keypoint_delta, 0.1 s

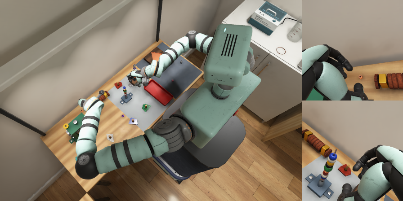R -66 991 542, -19 95 -25, -81 -1 59, 17, tips 14 19 91, 14 60 91, 6 37 62. L -304 1012 424, 10 96 28, 97 -3 -23, 16, tips 14 -19 91, 14 -60 92, 5 -36 62. Base. Camera 1970, 3 91 41, 100 -3 0

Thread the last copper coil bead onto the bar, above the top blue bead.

R549508512494498499501498494t500499500i500500500m500500500 L483505507488504492495504481t500499500i500501500m501500500 B500500500
